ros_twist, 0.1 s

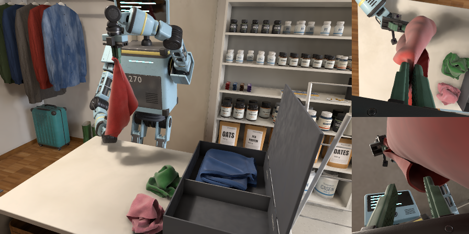R 423 20 1067, 7 38 92, 5 92 -38, 39. L 464 53 1327, -10 0 -100, 9 100 -1, 6. Base. Camera 1453 667 1467, -90 -28 -35, -31 95 4

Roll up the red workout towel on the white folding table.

right_twist: {linear: {x: 0.007, y: 0.062, z: 0.046}, angular: {x: 0.00, y: 0.00, z: 0.00}}
right_gripper: {position: 0.036}
left_twist: {linear: {x: 0.000, y: 0.000, z: 0.000}, angular: {x: 0.00, y: 0.00, z: 0.00}}
left_gripper: {position: 0.004}
cmd_vel: {linear: {x: 0.000, y: 0.000}, angular: {z: 0.00}}
